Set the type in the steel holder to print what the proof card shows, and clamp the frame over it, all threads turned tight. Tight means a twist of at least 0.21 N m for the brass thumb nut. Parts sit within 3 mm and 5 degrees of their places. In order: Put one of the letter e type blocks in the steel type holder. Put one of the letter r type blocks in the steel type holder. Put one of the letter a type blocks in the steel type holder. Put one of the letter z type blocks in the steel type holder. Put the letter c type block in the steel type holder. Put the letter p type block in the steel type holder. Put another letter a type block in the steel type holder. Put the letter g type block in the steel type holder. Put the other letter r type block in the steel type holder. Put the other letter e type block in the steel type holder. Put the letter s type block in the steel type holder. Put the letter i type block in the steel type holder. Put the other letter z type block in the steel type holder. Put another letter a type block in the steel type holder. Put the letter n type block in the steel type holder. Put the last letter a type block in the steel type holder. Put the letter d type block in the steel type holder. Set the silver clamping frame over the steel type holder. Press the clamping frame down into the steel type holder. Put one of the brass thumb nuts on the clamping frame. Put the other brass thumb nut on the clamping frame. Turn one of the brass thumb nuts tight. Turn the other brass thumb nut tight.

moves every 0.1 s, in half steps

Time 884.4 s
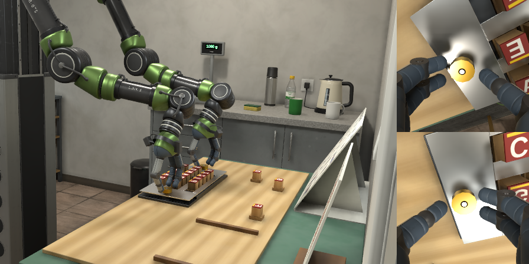C511 R481595538501600504547496588035t500474645i512525646m488526646e406515561 L508595603503600502419504441036t500527646i512474647m488474647e446514648

R498508500498456500500 L498508500498458500500
hold
hold
R498500500
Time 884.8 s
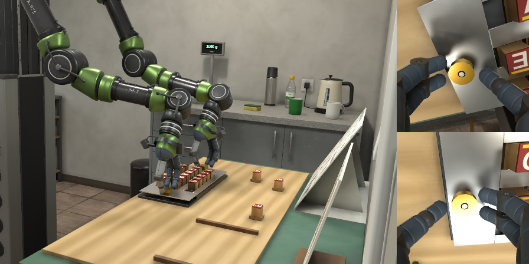C511 R481596538501600503535497594035t500474645i512525646m488526646e404517562 L508596603502600502427503431036t500527646i512474647m488474647e444516649

hold
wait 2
R498500502t500503500i500496500m500496500 L498500502t500495500i500504500m500505500
Rt500509500m500490500 L498502502t500494500i500505500m500506500
R498502500t500504500i500496500m500495500 Lt500494500i500505500m500506500
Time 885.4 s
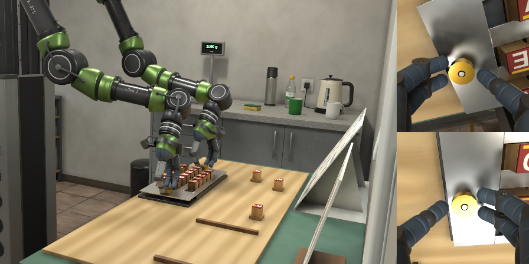C511 R481596538501600503535496594028t500477645i512523646m488522646e404517562 L508596603502600502427503431029t500523646i512477647m488477647e444516649

R498502500500502500500t500504500i500496500m500495500 L498502500500502500500t500494500i500505500m500506500
R498500500500512500500t500499500i500496500m500501500 L498500500500512500500i500505500m500505500
R498498500500528500500i500496500 L498498500500526500500t500495498i500502499m500503499
R496498500500556500500t500503499i500498499m500496499 L498498502500554500500t500488495i500508497m500508497
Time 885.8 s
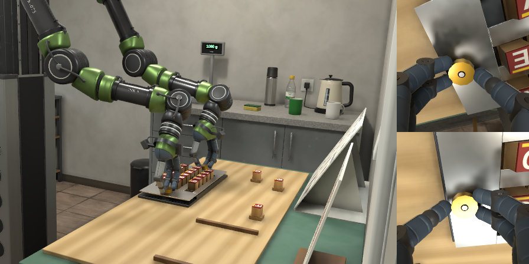C511 R481596538501600503538496592024t500479645i512519646m488521647e405516561 L508596603502600502425503434022t500520646i512480647m488482647e445515649

R496498500500584500500t500512496i500493497m500489497 L496498502500580500500t500482492i500513495m500513495
R496498500500604500500t500518493i500488496m500484495 L498496502500602500500t500484493m500512495
R496496502500616500500t500519492i500486495m500482493 L498496502500612500500t500483492i500514495m500513495
R496496502500620502500t500517493 L498496502500616500500t500482492i500515495
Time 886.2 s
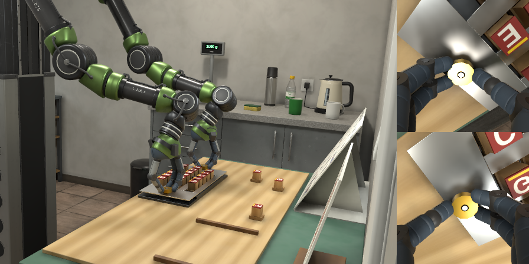C511 R481597538503600503579496561019t500482644i512517646m488519646e411512559 L508597603504600501402504478019t500518645i512481646m488483646e450511644

R496496502500622502500t500518493 L498494502502616500500t500481492m500514495
R496496502500622502500m500483494 L498494504502618500500
R496496502500622502500 L500494504502618502500m500514494
R498496502502622500500 L500494504502618502500i500515494
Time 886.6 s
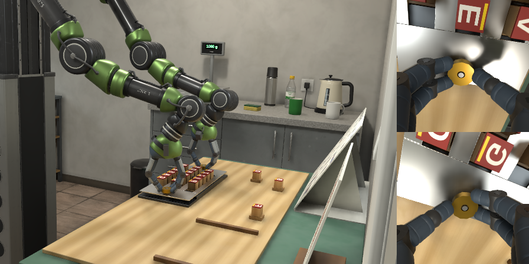C511 R481597539504600500600496500018t500482644i512517645m488519646e417508555 L508597603504600498409504541019t500518645i512481646m488483646e453508639

R498496502502622500500 L500494502502616500500
R498496502502622500500 L500494504500616500500
R498496502500622500500 L500494502500618500500
R498496502502622500500 L500494504502618500500
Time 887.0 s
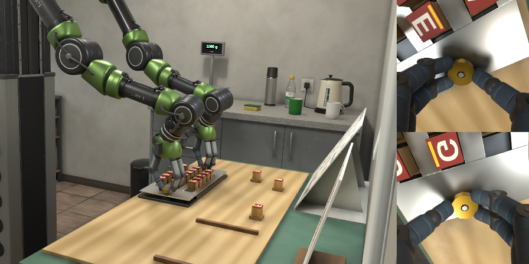C511 R481597539503600498584496445018t500482644i512517645m488519646e415509551 L508597604502600497444504583019t500518645i512481646m488483646e449509637

R498496502502622500500 L500494502502618500500
R498496502502624500500 L500494502502616498500
R498496502502624500500 L500496502500616498500
R498496502500622500500 L500496502500616498500
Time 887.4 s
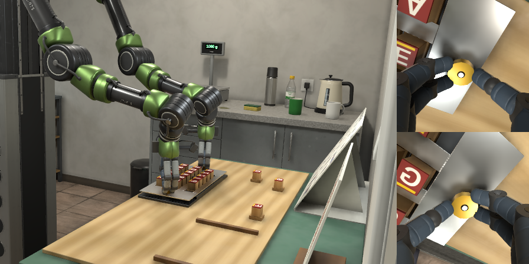C511 R481597539501600496532496406018t500482644i512517645m488518646e407514551 L509597604500600496505504600019t500518645i512481646m488483646e441514639

R498496500500616498500 L500496502500612500500
R498498500500596498500 L498496500502592498500
R498498500502570498500 L496498502502568498500
R496498500502544498500 L494498502500540498500
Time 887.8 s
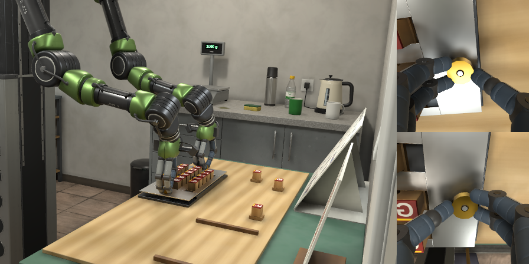C511 R482597539499600496471496404018t500482644i512516645m488518646e398518553 L509596603498600497561503579019t500518644i512480646m488484646e434518644

L494498502500520500500i500518493m500513495
hold
hold
L492498505i500519493m500510496
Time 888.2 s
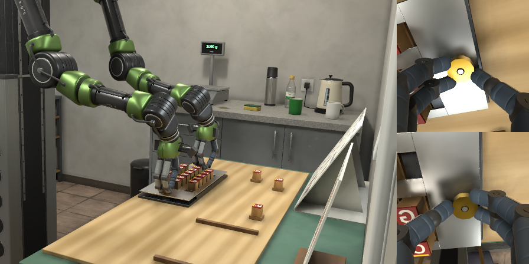C511 R482597539499600497462497407018t500482644i512516645m488519646e397519553 L510596603499600498568503573017t500517644i512479646m488486645e433519645

hold
Rt500520491i500487495m500481493 L492498505500500502500
R494498502498510500500t500522490i500486495m500480492 L492498505500506502500
R494498502498520500500 L492498505500516502500
R494498502498540500500 L492498505500536502500t500481491i500521492m500511495
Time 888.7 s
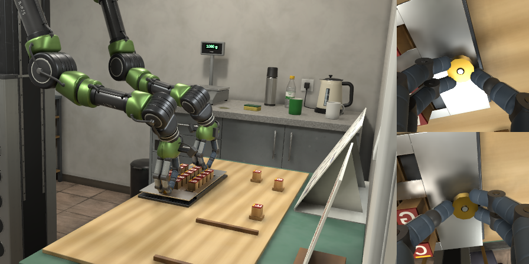C511 R482597539498600497458497410018t500482644i512515646m488519646e396519554 L510596603498600498572503570017t500517644i512479646m488486645e432519645

R494498502500554500500 L492498505500552502500
R494498502500554500500 L491498507500552500500
R494498502500544498500 L491498507500542500500
R492498503500530498500 L489498509500526500500t500482493i500523491m500508497
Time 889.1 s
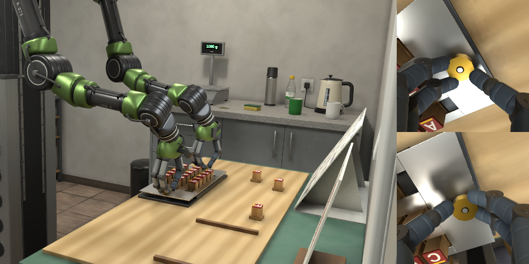C511 R483597538498600498436497423017t500482644i512513645m488519647e392521555 L510596602498600498587503549015t500515643i512478646m488489645e429521648

Rt500521491i500490496
Li500525490
Rt500520491i500493497m500480492 Lt500483493i500524490m500506497
Lt500484494i500522492m500504498
Rt500519492i500494497 Lt500485494i500520492m500503498
Rt500514495i500495498m500485495 Lt500489496i500516495m500502499
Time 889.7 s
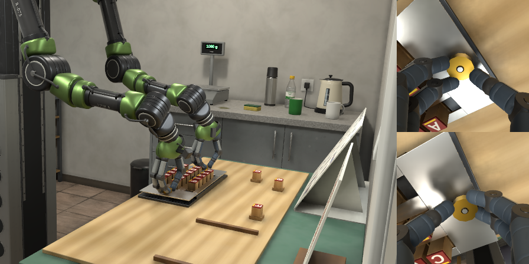C511 R483597538498600498432497426017t500482644i512513645m488520647e391521556 L510596602499600498589502546016t500516644i512478647m488489645e428521649

Rt500505498i500498499m500495498 Lt500496499i500506499m500501500
R489496507t500499500i500501500m500501500 L489496511t500501500i500499500m500499500
R489488507t500498500i500502500m500502500 L489488511t500502500i500498500m500498500
R489476507t500497500i500503500m500503500 L489478511t500503499i500498499m500497499
R488462505498500502500t500497500i500504500m500504500 L489466513t500504499i500497499m500496499
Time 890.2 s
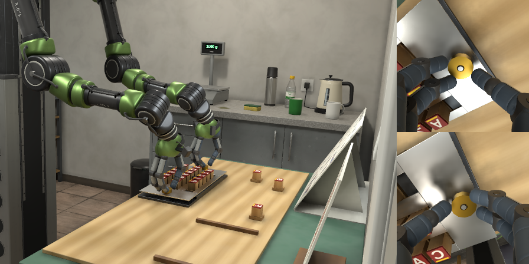C511 R482595539498600498432497427024t500478645i512516646m488523647e391521556 L509594603498600498589502546021t500519644i512475647m488486646e428521649

R486448503t500487500i500516500m500511500 L489454515t500513501i500489500m500482500
R478430494t500486501i500520501m500513500 L488432523t500516502i500487500m500478501
R467410487500500500500i500516501m500510500 L481412535t500514501i500492500m500483501
R447388480 L472388548i500497500
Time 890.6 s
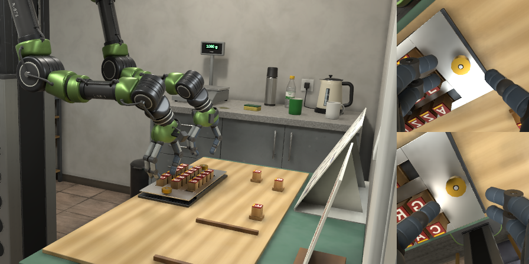C511 R478583538498600497432497427052t500465645i512534647m488535647e387522557 L507583607498600498589503546052t500535645i512464647m488466646e425523652

R431372479t500498500 L463372561t500503500
R421370478 L459370569
R421380480t500499500 L459380569
R437410483 L468410556
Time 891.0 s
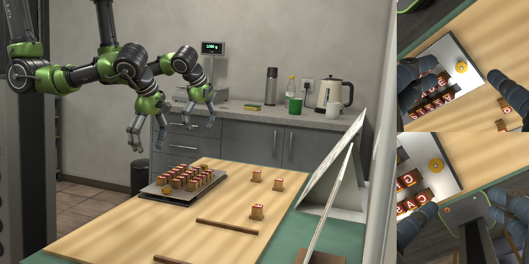C511 R467564534499600497432497427055t500464645i512536647m488536647e379524558 L502563617498600498589503546055t500536645i512464647m488465646e418525658

R459440489 L479442538
L488470521
R492486497
hold
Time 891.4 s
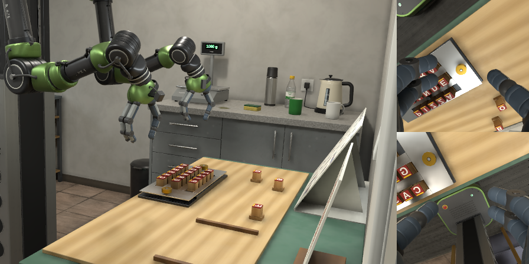C511 R463559533498600497432497427055t500464645i512536647m488536647e377525559 L500558621498600498589503546055t500536645i512464647m488465646e416525660

L498498502
hold
hold
hold
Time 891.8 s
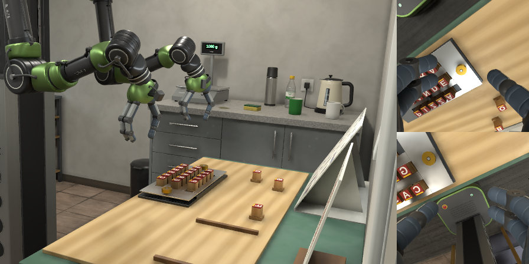C511 R463558533498600497432497427055t500464645i512536647m488536647e377525559 L500558621498600498589503546055t500536645i512464647m488465646e416525660

R498500500
hold
L500500502
hold
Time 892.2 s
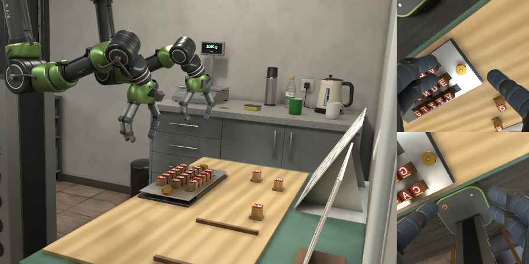C511 R463559533498600497432497427055t500464645i512536647m488536647e377525559 L500558621498600498589503546055t500536645i512464647m488465646e416525660

hold
hold
hold
hold
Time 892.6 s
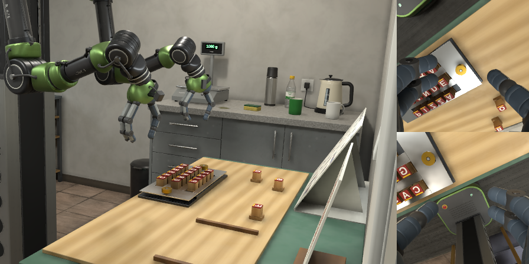C511 R463559533498600497432497427055t500464645i512536647m488536647e377525559 L500558621498600498589503546055t500536645i512464647m488465646e416525660

done
